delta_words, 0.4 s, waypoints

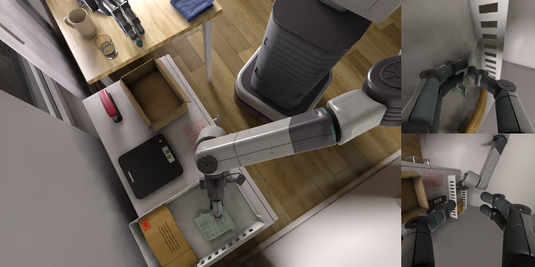R -180 440 375, 60 36 -72, 22 -93 -28, 40, tips 0 -29 145, 12 28 147, -12 28 147. L 13 691 -52, 6 64 -77, 5 -77 -64, 0, tips 0 7 144, 12 -9 145, -12 -8 145. Camera 731, -5 96 27, 100 5 0

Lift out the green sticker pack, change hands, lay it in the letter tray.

R right 0 open 1t500500500i500500500m500501500 L right 0 open 31t500518502i500485501m500484501
